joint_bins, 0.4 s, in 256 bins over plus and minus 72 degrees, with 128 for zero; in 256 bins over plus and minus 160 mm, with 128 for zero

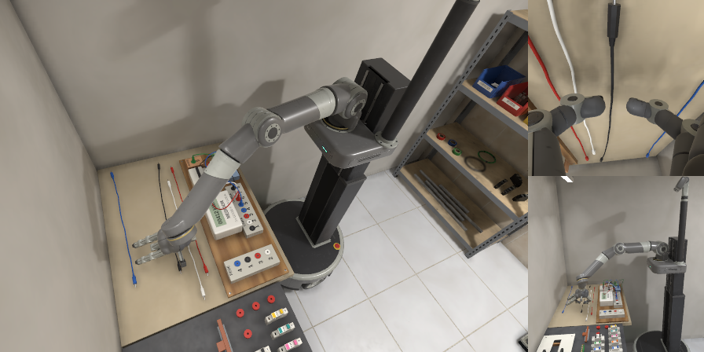R joints -10 81 16 49 -64 67 23, 781 114 901, 12 -34 -93, 99 0 12, 25, tips 0 -25 158, 30 124 158, 0 23 160, -30 123 159. Torso joints 963. Base. Camera 774 674 1952, -34 -55 -76, -91 41 11

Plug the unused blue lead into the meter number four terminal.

133 118 133 142 124 122 134 42 128 128 128 128 128 128 128 128 128 128 128 128 129 128 128 128
